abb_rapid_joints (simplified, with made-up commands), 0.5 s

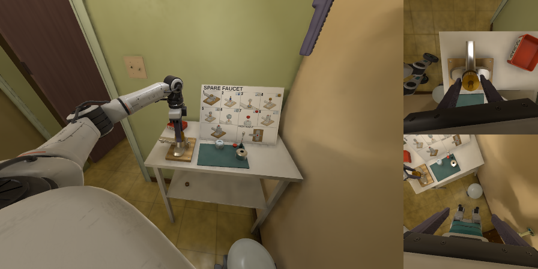R joints 151 -3 -111 48 151 -115 54, 372 2 506, 0 0 -100, 0 -100 0, 128. L joints 70 62 -59 75 -103 99 138, 501 482 94, 0 0 -100, 78 63 0, 57. Torso joints 395. Base. Head 38 37. Camera 138 54 515, 63 49 -60, 62 -79 0
T_ROB_R: MoveAbsJ [150.6,-3.3,-110.7,47.7,150.8,-115.0,53.6], v10, fine, tool0;
T_ROB_R: g_MoveTo 128.0;
T_ROB_L: MoveAbsJ [69.5,62.2,-59.5,74.5,-102.6,98.9,137.9], v10, fine, tool0;
T_ROB_L: g_MoveTo 56.7;
Set_torso [394.9];
Set_base [0.0,0.0,0.0];
Set_head [38.1,36.9];

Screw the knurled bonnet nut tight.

T_ROB_R: MoveAbsJ [150.6,-3.2,-110.7,47.7,150.8,-115.0,53.6], v10, fine, tool0;
T_ROB_L: MoveAbsJ [68.6,61.9,-58.0,74.6,-103.3,99.5,164.9], v20, fine, tool0;
T_ROB_L: g_MoveTo 33.9;
Set_base [0.1,0.2,0.0];
Set_head [38.1,36.8];
